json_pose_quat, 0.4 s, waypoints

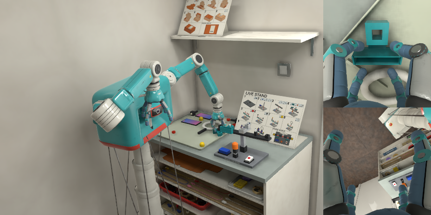R 285 -209 453, 0 0 -100, 0 100 0, 126, tips 0 -73 123, 72 0 123, 0 72 123, -72 0 123. L 212 599 37, 0 0 -100, -21 -98 0, 59, tips 0 36 123, 36 0 123, 0 -36 123, -36 0 123. Base. Camera 1040 -1264 961, -53 78 -34, 84 53 -11
{"right": {"position": [0.285, -0.209, 0.453], "rotation": [0.001, 0.000, -1.000, 0.000], "gripper": 0.126, "thumb": [0.000, -0.073, 0.123], "index": [0.072, 0.000, 0.123], "middle": [0.000, 0.072, 0.123], "ring": [-0.072, 0.000, 0.123]}, "left": {"position": [0.212, 0.599, 0.037], "rotation": [0.001, 0.995, -0.103, 0.001], "gripper": 0.059, "thumb": [0.000, 0.036, 0.123], "index": [0.036, 0.000, 0.123], "middle": [0.000, -0.036, 0.123], "ring": [-0.036, 0.000, 0.123]}, "base": [0.000, 0.000, 0.000]}

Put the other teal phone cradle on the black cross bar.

{"left": {"position": [0.211, 0.599, 0.035], "rotation": [0.000, 0.995, -0.103, 0.001], "gripper": 0.057, "thumb": [0.000, 0.034, 0.123], "index": [0.034, 0.000, 0.123], "middle": [0.000, -0.034, 0.123], "ring": [-0.034, 0.000, 0.123]}}
